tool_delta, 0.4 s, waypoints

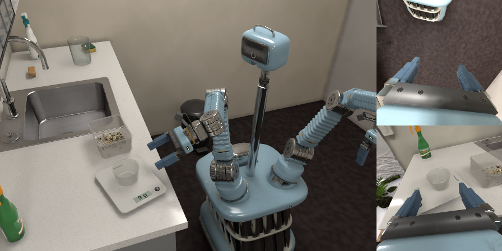R -113 707 826, -88 37 -31, -33 0 94, 94. L 672 780 894, 0 100 0, 94 0 34, 94. Camera 1711, 0 58 82, 100 0 0

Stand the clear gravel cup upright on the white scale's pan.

R502500494500500500501 L500500500500500500500
